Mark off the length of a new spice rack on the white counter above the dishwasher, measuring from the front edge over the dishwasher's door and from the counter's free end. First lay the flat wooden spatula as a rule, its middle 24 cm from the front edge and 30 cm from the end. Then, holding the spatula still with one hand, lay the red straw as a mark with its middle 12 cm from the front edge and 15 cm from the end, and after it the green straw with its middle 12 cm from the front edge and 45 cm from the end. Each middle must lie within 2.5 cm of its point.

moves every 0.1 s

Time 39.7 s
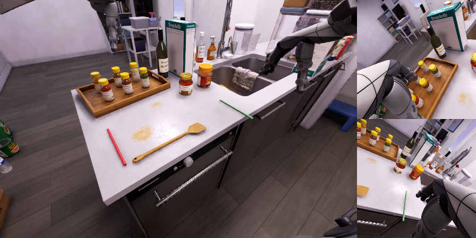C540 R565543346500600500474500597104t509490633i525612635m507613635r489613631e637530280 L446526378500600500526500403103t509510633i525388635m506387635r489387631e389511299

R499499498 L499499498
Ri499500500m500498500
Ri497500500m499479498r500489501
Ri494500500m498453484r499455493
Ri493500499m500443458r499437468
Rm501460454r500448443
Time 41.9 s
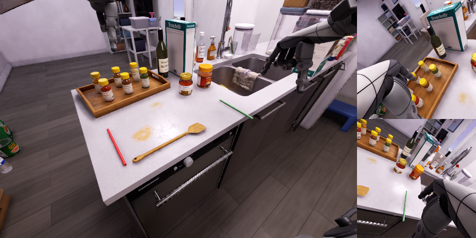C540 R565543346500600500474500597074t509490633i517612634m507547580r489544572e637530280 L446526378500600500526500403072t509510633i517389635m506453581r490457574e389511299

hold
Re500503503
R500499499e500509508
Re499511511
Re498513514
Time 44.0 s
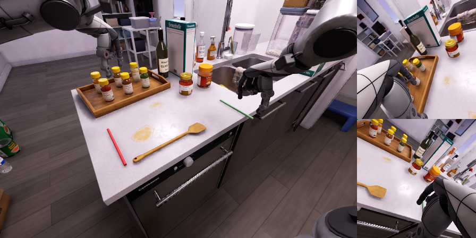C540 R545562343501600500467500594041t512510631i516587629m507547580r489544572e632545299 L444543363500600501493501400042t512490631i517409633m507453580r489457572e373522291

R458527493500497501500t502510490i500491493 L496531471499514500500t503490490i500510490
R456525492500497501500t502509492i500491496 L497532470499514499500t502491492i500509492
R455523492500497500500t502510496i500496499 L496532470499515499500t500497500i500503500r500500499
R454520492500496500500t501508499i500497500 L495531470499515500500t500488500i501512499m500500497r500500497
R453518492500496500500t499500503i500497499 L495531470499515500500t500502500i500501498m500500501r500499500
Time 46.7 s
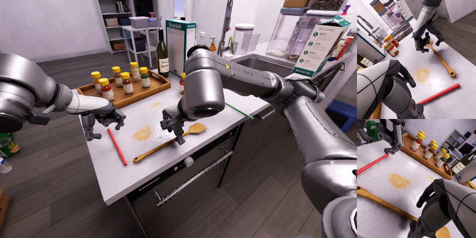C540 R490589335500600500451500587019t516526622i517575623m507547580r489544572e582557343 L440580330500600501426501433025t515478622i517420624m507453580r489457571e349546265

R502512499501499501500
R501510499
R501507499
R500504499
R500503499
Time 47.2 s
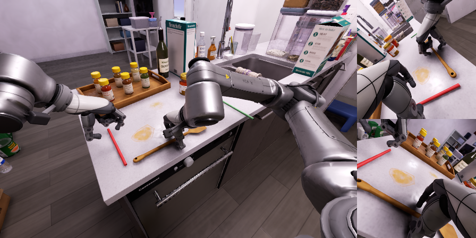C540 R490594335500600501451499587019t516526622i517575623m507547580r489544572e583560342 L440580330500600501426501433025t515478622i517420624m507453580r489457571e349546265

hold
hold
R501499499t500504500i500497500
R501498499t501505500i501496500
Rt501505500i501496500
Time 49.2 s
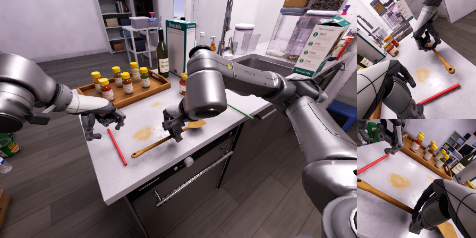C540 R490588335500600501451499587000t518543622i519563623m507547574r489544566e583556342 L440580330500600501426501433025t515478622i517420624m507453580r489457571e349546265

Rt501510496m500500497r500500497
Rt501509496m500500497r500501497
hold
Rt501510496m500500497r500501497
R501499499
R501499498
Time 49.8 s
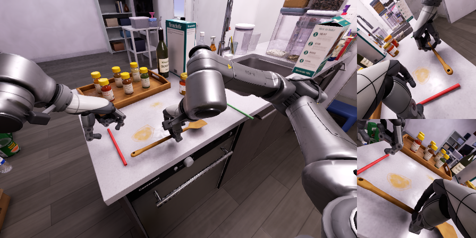C540 R490588335500600501451499587000t518543622i519563623m507547570r489545562e583556342 L440580330500600501426501433025t515478622i517420624m507453580r489457571e349546265

Rt501510496m500501498r500501499
hold
hold
R498499509
R494499521
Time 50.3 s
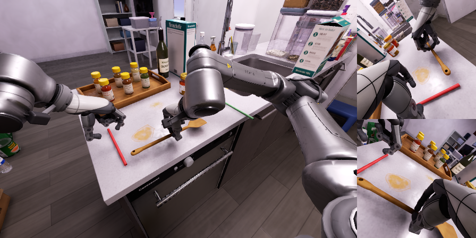C540 R489588338500600500451499587000t518543622i519563623m507548568r489546561e583556342 L440580330500600501426501433025t515478622i517420624m507453580r489457571e349546265

R490499533500499500500
R487498541e497507501
R486498545
R485499546500500500500
R486498546
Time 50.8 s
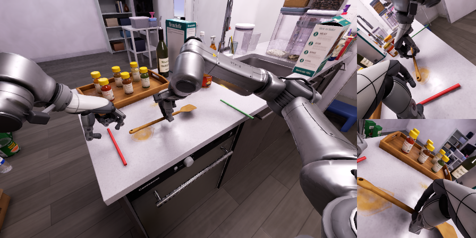C540 R482587361501600499450501586000t518543622i519563623m507548568r489546561e580558343 L440580330500600501426501433025t515478622i517420624m507453580r489457571e349546265

R486499544501499500500
R488500539
R490502532
R493508523
R496513514 L501499499
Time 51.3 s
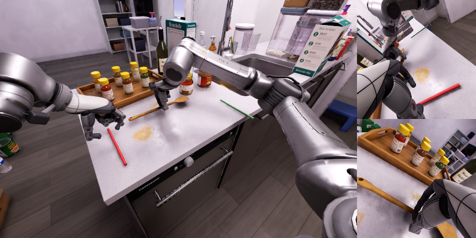C540 R477590378501600499449501586000t518543622i519563623m507548568r489546561e574558345 L440580330500600501426501433025t515478622i517420624m507453580r489457571e349546265

R498512506
R500509501e499511499
hold
R501501499
hold
hold
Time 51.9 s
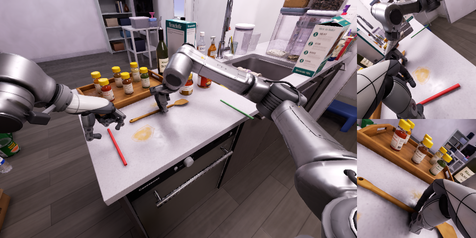C540 R476594380500600500449500586000t518543622i519563623m507548568r489546561e574562345 L440580330500600501426501433025t515478622i517420624m507453580r489457571e349546265

Rt501507497i501493497m500501500 L501501500
R501500500t500503499i500498499m500501500 L501502500
Rt500499500i500501500m500499500 L501503499
Rm500499500 L501505499499500500500
Rt500499500i500501500 L502506499
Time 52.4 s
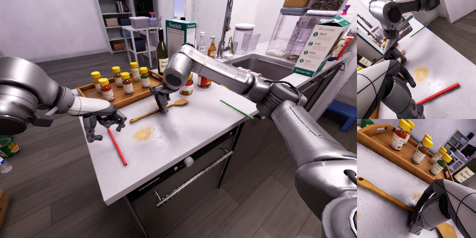C540 R476594380500600500449500586000t518541622i519564623m507548568r489546561e574562345 L440582330500600500426500433025t515478622i517420624m507453580r489457571e349547265

Rt500499500i500501500 L502505500
Rt499497500i499503500 L502505500
R502500500500500501500t499490500i499508500m500500504r500499503 L501504499
R508499505499500503500t498487500i499511500m500499506r500499506 L501504499
R515498510498501504500i499507500m500498508r500498507 L502503499
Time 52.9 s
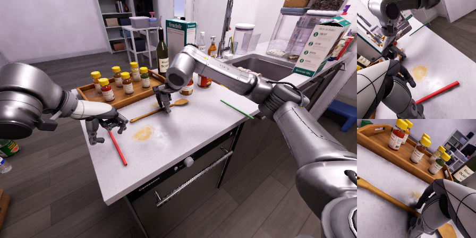C540 R479594382498600499449500586014t516530622i518574623m507547573r489545565e576562344 L441585330500600500426500433025t515478622i517420624m507453580r489457571e349549265

R518499513497501505500t499496500m500500507r500499506 L502502499
R518499513497501506500i500499500m500501506r500499504 L501502499
R515499511497501506500r500500503 L501502499
R510499507497501505500 L501501499
R505499503r500500501
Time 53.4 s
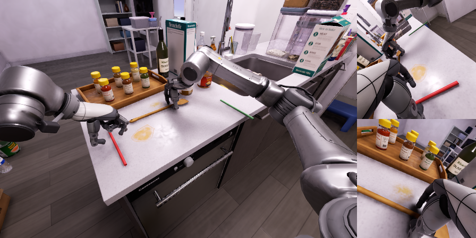C540 R485594387489599493451500587016t516528622i518574623m507547580r489544571e583565341 L441586330500600500426500433025t515478622i517420624m507453580r489457571e349550266

R502499500500500501500 L500500499500499500500
R500499499500500501500
hold
Rt500502500i500499500 L500500499t500498500i500502500
Rt501505500i501496501 L500505499t501495500i501505500
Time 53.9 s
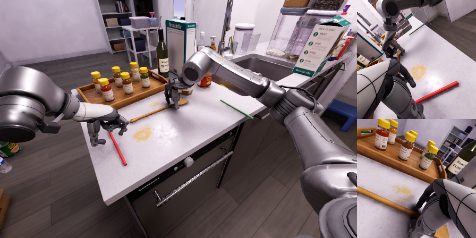C540 R485594387488599493451500587015t516529622i518573623m507547580r489544571e584565341 L441587330500600499427500432024t515477622i517421624m507453580r489457571e349550266

L500512499
Rt501505500i500495500 L501514499501501501500t501496500i501505500
Rt501505500i500494500 L501513499t500496500i500505500
Rt501505500i500495500 L500510498t500496500i500505500
Rt501505500i501495500 L500506498t500496500i500505500
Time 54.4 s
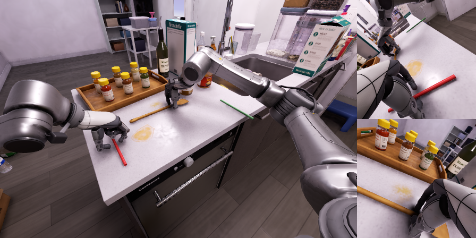C540 R485594387488599493451500587003t517537622i518565624m507547580r489544571e584565341 L441593330500600500426500433013t516470622i518429624m507453580r489457571e349554265

Rt501505500i501494500 L500503499t501496500i501505500
Rt501505500i501494500 Lt501496500i501505500
Rt501505500i500497500 Lt501496500i501505500
Rt500502499i500497498 Lt500496500i500505500
Rt501505498i501495497m500500497r500500497 Lt500496500i500505500
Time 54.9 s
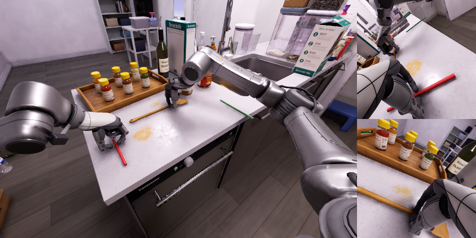C540 R485593387488599493451500587000t518541623i519562624m507547580r489544571e584565341 L441594330500600500426500433003t517464622i519436624m507453580r489457571e349555265

Rt500504498 Lt500496501i500505500
Rt501506498i501494497m500500496r500500497 Lt501496500i501505500
Rm500500497r500500497 Lt501495500i501505500
Rm500500497r500500497 Lt501495500i500503500
Rm500500497r500500497 Lt500498499i500503498m500500499r500500499
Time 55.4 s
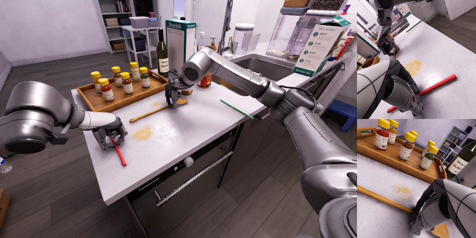C540 R485594387488599493451500587000t518541622i519561624m507547574r489544566e584565341 L441594330500600500426500433000t518459623i519441625m507453580r489457571e349555265

Lt500496498i501505497m500500497r500500497
Rt500505498m500500497r500501497 L500499499t500496498m500500496
L501495499t500495498i501506497r500500497
L501491499m500500497r500500497
Rm500501499r500501499 L500487499m500500497r500500497
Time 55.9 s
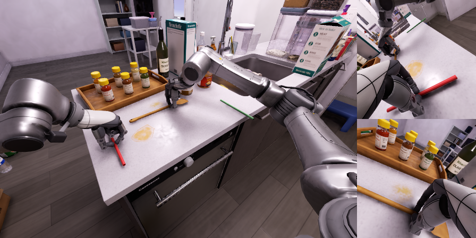C540 R485594387488599493451500587000t518541622i519561624m507547571r489545562e584565341 L441592330500600500426500433000t518460622i519442624m507453575r489457567e349554265

L500485499i501505498m500500497r500500497
L500489499m500500497r500499497
hold
Lm500500497r500499498
hold
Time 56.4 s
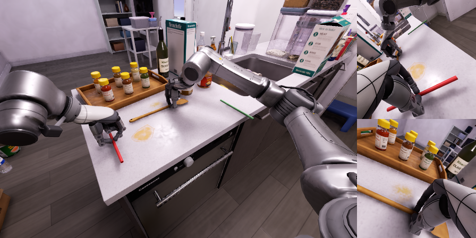C540 R485594387488599493451500587000t518541622i519561624m507548570r489545562e584565341 L441588330499600500426500433000t518460622i520442624m507453571r489455563e349551266

L503499500m500499498r500499499
L513498501
L525498503500499500500
L535499504500498500500
L539501505
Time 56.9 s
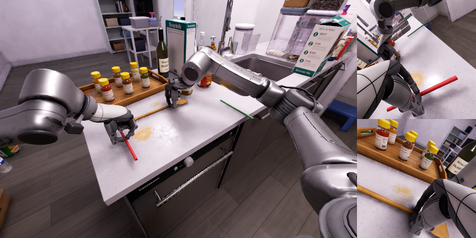C540 R485594387488599493451500587000t518541622i519561624m507548570r489545562e584565341 L453588332500600500427500431000t518460622i520442624m507452569r489455562e354553275

L533506504500498499500
L523512502
L511513500
L504511499501500500500
hold
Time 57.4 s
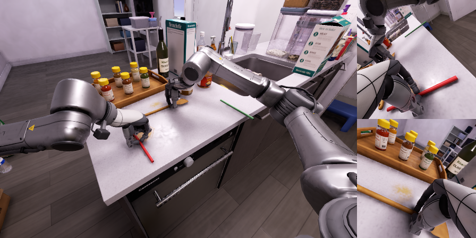C540 R485594387488599493451500587000t518541622i519561624m507548570r489545562e584565340 L461594333500600500428500430000t518460622i520442624m507452569r489455562e361559284

L500501499
hold
hold
Lt500496499i500504498
L499499500t500499500i500501500
Lt500501500i500499500
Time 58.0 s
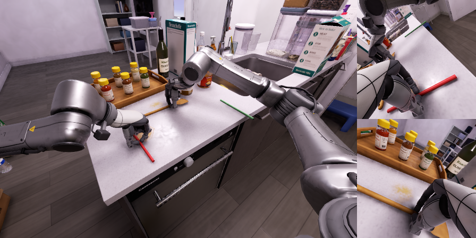C540 R485594387488599493451500587000t518541622i519561624m507548570r489545562e584565341 L461594333500600500428500430000t518460622i519442624m507452569r489455562e361560283

hold
Lt500501500
Lt500501500i500499500
L500496499500497499500t500503500i500497500
L500492499500494499500t499507500i499492500m500501503r500501503
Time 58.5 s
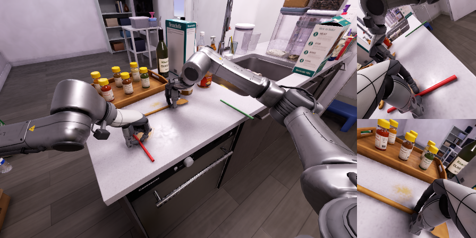C540 R485594387488599493451500587000t518541622i519561624m507548570r489545562e584565340 L461593333501600500429501429000t518462622i519439624m507452569r489455562e361559283

Rt500506498i501495498 L499488499500489498500t499509500i499490500m500501506r500501505
L499484501500485496500t498511500i498489500m500501508r500501506
L498483506499483496500t498511500i498489500m500500506r500501505
L497484512499482496500t498509500i498490500m500500504r500501504
Rt500505498 L496489518500482496500t499505500
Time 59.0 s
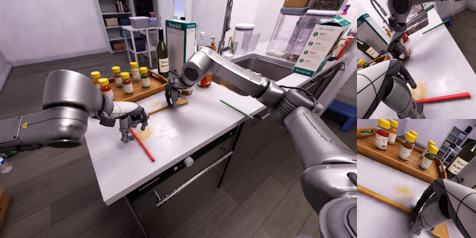C540 R485594387488599493451500587000t518541622i519561624m507548570r489545562e584565341 L460586336507600500451503413023t515477622i517422624m507453578r489457570e362557285

Rt500505498 L495494521500482497500i500497499m500500502e506500507
Rt500506498 L494499523500482497500e506502507
Rt500506498 L494502523500483496500
Rt500505498 L494503522500483496500
Rt500505498 L494502522500482497500
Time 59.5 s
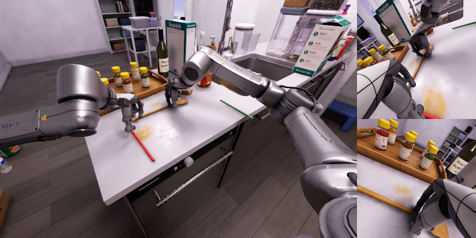C540 R485593387488599493451500587000t518541622i519561624m507548570r489545562e584565340 L457585349514599502483505402026t515479622i517419623m507453580r489457571e366559288

Rt500505498 L495502520500482497500
Rt500505498 L496502518501482496500
Rt500505498 L496502516501483496500
Rt500505498 L496502514500483497500
Rt500505498 L496501512500482497500
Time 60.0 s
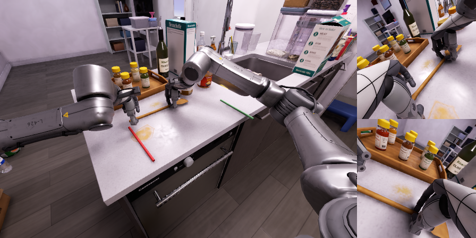C540 R485594387488599493451500587000t518541622i519561624m507548570r489545562e584565340 L455587359519598507516504401026t515479622i517419623m507453580r489457571e371562293

Rt500506498 L497500510500482496500
Rt500506498 L498500508500482496500
Rt500505498 L498501506500482497500
Rt500505498 L499500504500483497500e512501509
Rt500505498 L499500502500484497500
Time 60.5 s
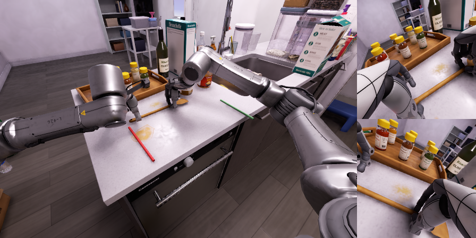C540 R485594387488599493451500587000t518541622i519561624m507548570r489545562e584565340 L454587364523596514548501412026t515479622i517419623m507453580r489457571e377564298

Rt500506498 L499500500500490498500
Rt500506498
Rt500505498 L500499499
Rt500505498 L500499499500500500500
Rt500505498 L500500499t500498500i500501500
Rt500506498 L501507500t501494500i500505501
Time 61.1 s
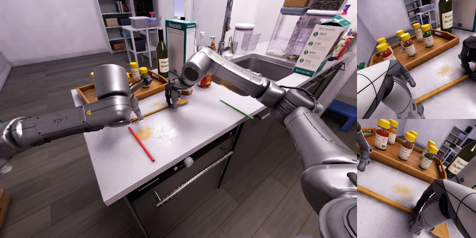C540 R485594387488599493451500587000t518541622i519561624m507548570r489545562e584565340 L454588365524596516556500417026t515479622i517420623m507453580r489457571e379565299

Rt500506498 L501514500500501500500
Rt500505498 L501514500t501495500i501505500
Rt500505498 L500511499t501495500i501506500
Rt500506498 L500506499500501500500t501495500i501506500
Rt500506498 Lt501495500i501505500
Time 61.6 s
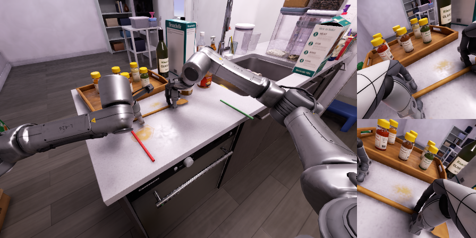C540 R485594387488599493451500587000t518541622i519561624m507548570r489545562e584565340 L454594365524596515555500416013t516470622i518429624m507453580r489457571e379569298

Rt500505498 Lt501495500i501506500
Rt500505498 Lt501495500i500506500
Rt500506498 Lt501495500i500506500
Rt500506498 Lt501495500i501506500
Rt500505498 Lt501495500i501506500
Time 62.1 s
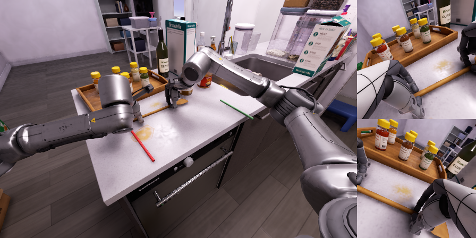C540 R485594387488599493451500587000t518541622i519561624m507548570r489545562e584565340 L454594365524596515555500416001t517463622i519437624m507453580r489457571e379569298

Rt500505498 Lt500498500i500501499
Rt500506498 Lt500497499i500503498m500500499
Rt500506498 Lt500496498i500504497m500500497r500500497
Rt500505498 Lt501495498i501505498m500500496
Rt500505498 Lr500500497
Rt500506498 Lt500496499m500500497r500500497
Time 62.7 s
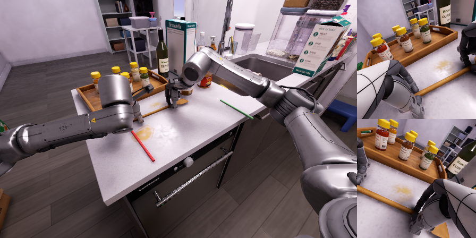C540 R485594387488599493451500587000t518541622i519561624m507548570r489545562e584565340 L454594365524596515555500416000t518461622i519438624m507453577r489457568e379569298

Rt500506498 Lt500496499m500500497
Rt500505498 L499499499m500500497r500499498
Rt500505498 L499498499
Rt500506498 Lm500499498r500499498
Rt500506498
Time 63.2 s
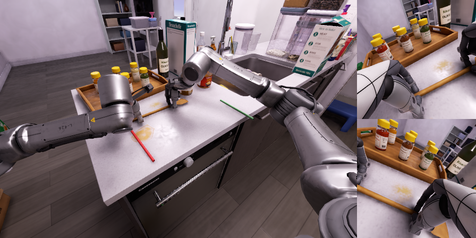C540 R485594387488599493451500587000t518541622i519561624m507548570r489545562e584565340 L454594365524596515555500416000t518461622i519438624m507453573r489456565e379569298

Rt500506498
Rt500505498
Rt500503499i501497499
R499499499t500501500i500499500
Rt500499500i500501500
R499500498
Rt500499500i500501500
Rt500499500i500502500
R500495499500501500500t499494500i499505500
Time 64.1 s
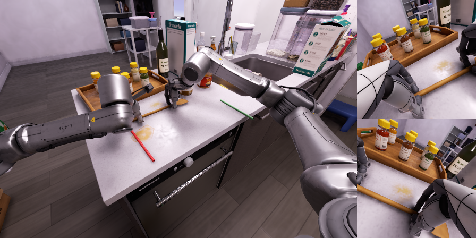C540 R485594387488599493451500587001t518539622i519564624m507548570r489545562e584565340 L454594365524596515555500416000t518461622i519438624m507452572r489455564e379569298

R500487499500504499500t498491499i498509499m500499505r500499504
R505479498500508499500t498489500i498510500m500500506r500499506
R515475497500514498500t498490500i499510500m500500506r500499506 L499499498
R526479496500517498500t499493500m499499505r500499505
R535489495500518498500m499499504
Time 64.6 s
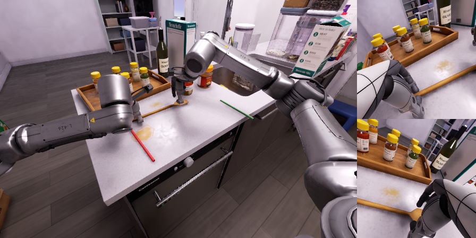C540 R494584386488599496472501596021t515525622i517577624m507547578r489544569e586558340 L454594365524596515555500416000t518461622i519438624m507452572r489455564e379569298

R541497495499518498500r500500502e522495490
R542500495499518497500t500499500e520497490
R541501495499518497500r500500501
R541501494499518497500
R542501494499518497500
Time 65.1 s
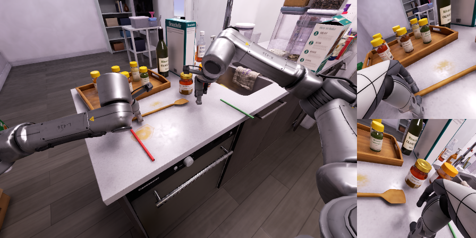C540 R516584384491600498505502600023t515524622i517578624m506547580r489544571e599554334 L454593365524596515555500416000t518461622i519438624m507452572r489455564e378568298

R542502494500518497500
R542502495500518497500
R541501495499518497500
R541501495499518498500
R541501495499519498500
